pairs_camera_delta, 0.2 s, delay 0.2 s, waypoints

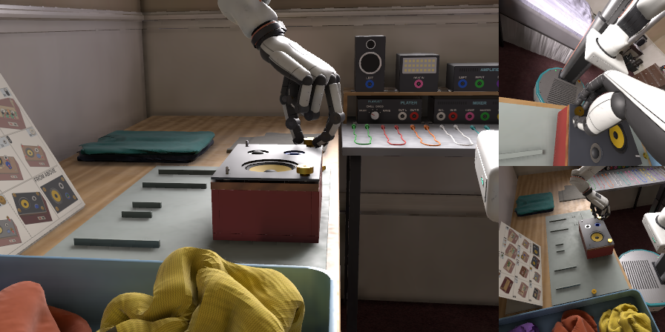R 116 -59 1165, 1 97 22, 85 11 -52, 25, tips 21 43 176, 34 91 179, 9 90 178, -15 61 79, -31 59 72. Base. Camera 347, -2 -97 -23

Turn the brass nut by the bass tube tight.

position x=+0 y=+0 z=-1 rotation rx=-0.3 ry=-47.8 rz=-11.3 grip=+1 thumb thumb_x=+0 thumb_y=+0 thumb_z=+0 index index_x=+0 index_y=+1 index_z=+0 middle middle_x=+0 middle_y=+1 middle_z=+0 ring ring_x=+1 ring_y=-3 ring_z=+11 little little_x=+0 little_y=-4 little_z=+9 | base forward=+0 left=+0 turn_left=+0.0
